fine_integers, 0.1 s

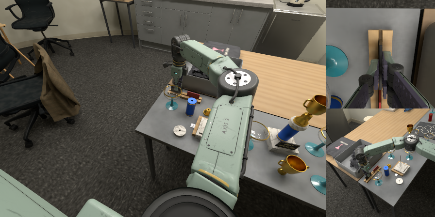R 841 237 814, 0 0 -100, 100 0 0, 3. Base. Camera 228 34 1338, 61 29 -74, 43 -90 0
84131,23663,81383,-22176,-22216,3,295,0,0,0

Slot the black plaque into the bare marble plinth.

84132,23659,84527,-22178,-22214,4,0,0,-16,0
